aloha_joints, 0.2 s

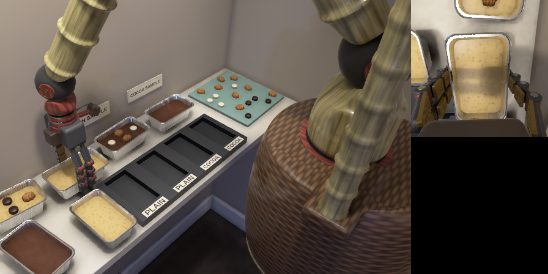R joints -28 41 38 72 -1 30 -60, 579 292 50, 0 -1 -100, 100 -3 0, 85. Torso joints 426. Base. Camera -101 669 796, 45 -62 -64, -77 -63 7
[-0.491, 0.712, 0.660, 1.249, -0.012, 0.519, -1.043, 0.64, 0.426, 0.000, 0.000, 0.000]

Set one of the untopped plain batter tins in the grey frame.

[-0.485, 0.617, 0.661, 1.313, -0.007, 0.537, -1.018, 0.64, 0.426, 0.000, 0.000, 0.000]
